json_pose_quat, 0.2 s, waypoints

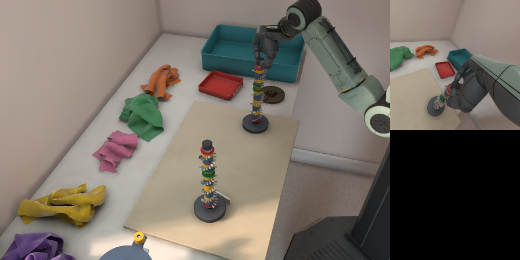R 201 -475 283, 17 -7 -98, -33 -94 2, 13, tips 22 33 129, 24 77 131, 8 54 76, -13 51 67. Camera 879 333 960, -34 -65 -68, -86 50 -5
{"arm": {"position": [0.201, -0.475, 0.283], "rotation": [0.023, 0.982, -0.165, 0.089], "gripper": 0.013, "thumb": [0.022, 0.033, 0.129], "index": [0.024, 0.077, 0.131], "middle": [0.008, 0.054, 0.076], "ring": [-0.013, 0.051, 0.067]}}

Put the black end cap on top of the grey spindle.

{"arm": {"position": [0.201, -0.475, 0.290], "gripper": 0.021, "thumb": [0.022, 0.028, 0.129], "index": [0.023, 0.083, 0.130], "middle": [0.008, 0.054, 0.083], "ring": [-0.013, 0.050, 0.073]}}
